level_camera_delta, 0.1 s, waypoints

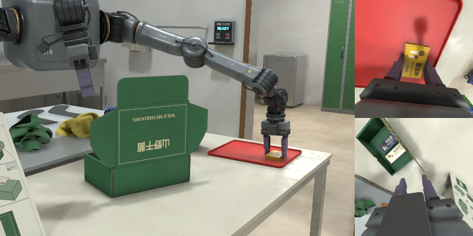R -230 169 1182, 21 98 3, 14 0 -99, 43. L 373 445 1618, 6 100 -3, 87 -7 -50, 53. Base. Camera 465, 1 19 98, 100 -3 0

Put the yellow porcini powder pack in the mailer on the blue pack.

R500499499501499500500 L490460500500500500498 B500500500
